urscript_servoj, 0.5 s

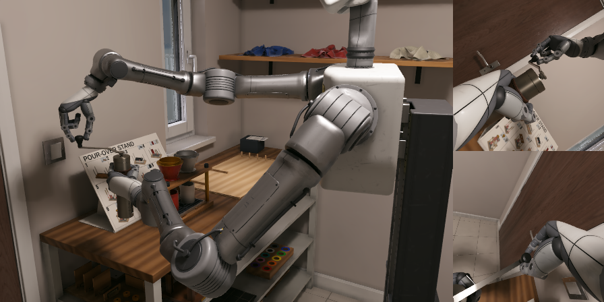R joints 86 15 -50 52 65 -70 10, 829 66 1261, -1 -2 -100, 77 64 -2, 11, tips 15 30 134, 17 68 135, 7 47 80, -11 44 71. L joints 33 31 -40 100 138 18 -5, 716 1 1163, 34 -92 17, -93 -36 -10, 0, tips 19 -44 120, 22 -46 100, 6 -37 94, -10 -34 87. Torso joints 892. Base. Camera 35 1105 1564, 30 -91 -27, -95 -31 -1
servoj([1.5070, 0.2590, -0.8642, 0.9143, 1.1314, -1.2243, 0.1764]) # right
rq_move(227) # right
set_thumb([0.015, 0.030, 0.134]) # right
set_index([0.017, 0.068, 0.135]) # right
set_middle([0.007, 0.047, 0.080]) # right
set_ring([-0.011, 0.044, 0.071]) # right
servoj([0.5789, 0.5423, -0.6909, 1.7484, 2.4115, 0.3102, -0.0793]) # left
rq_move(255) # left
set_thumb([0.019, -0.044, 0.120]) # left
set_index([0.022, -0.046, 0.100]) # left
set_middle([0.006, -0.037, 0.094]) # left
set_ring([-0.010, -0.034, 0.087]) # left
set_torso([0.892])
set_base([0.000, 0.000, 0.0000])

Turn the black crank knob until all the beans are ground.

servoj([1.5059, 0.2599, -0.8640, 0.9173, 1.1306, -1.2249, 0.1779]) # right
rq_move(255) # right
set_thumb([0.017, 0.049, 0.129]) # right
set_index([0.020, 0.050, 0.129]) # right
set_middle([0.007, 0.048, 0.073]) # right
set_ring([-0.011, 0.044, 0.066]) # right
servoj([0.5843, 0.5483, -0.6976, 1.7502, 2.4194, 0.3154, -0.0833]) # left
set_thumb([0.028, -0.086, 0.098]) # left
set_index([0.020, -0.047, 0.056]) # left
set_middle([0.006, -0.044, 0.057]) # left
set_ring([-0.008, -0.043, 0.053]) # left
set_base([0.000, 0.000, 0.0002])
